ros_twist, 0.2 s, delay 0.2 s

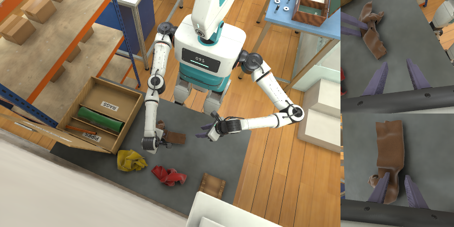R 515 -52 833, -42 -3 -91, 91 6 -42, 40. L 401 145 896, 4 -49 -87, -98 16 -13, 50. Base. Camera 798 171 1983, -36 -20 -91, -44 90 -2

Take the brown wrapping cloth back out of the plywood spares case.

right_twist: {linear: {x: 0.013, y: -0.006, z: 0.067}, angular: {x: 0.03, y: -0.23, z: 0.01}}
right_gripper: {position: 0.040}
left_twist: {linear: {x: 0.000, y: 0.000, z: 0.000}, angular: {x: 0.00, y: 0.00, z: 0.00}}
left_gripper: {position: 0.050}
cmd_vel: {linear: {x: 0.000, y: 0.000}, angular: {z: 0.00}}
